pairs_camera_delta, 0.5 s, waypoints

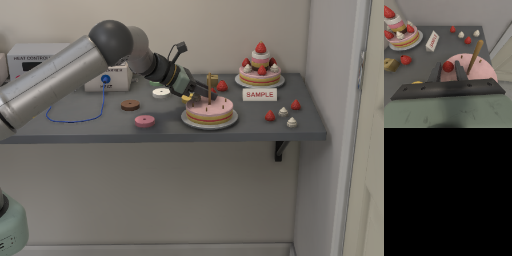R 54 -101 1766, 86 36 36, 19 42 -89, 33. Camera 733, -1 -90 -43

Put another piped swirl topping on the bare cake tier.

position x=+5 y=-90 z=-46 rotation rx=-0.3 ry=-3.0 rz=+0.1
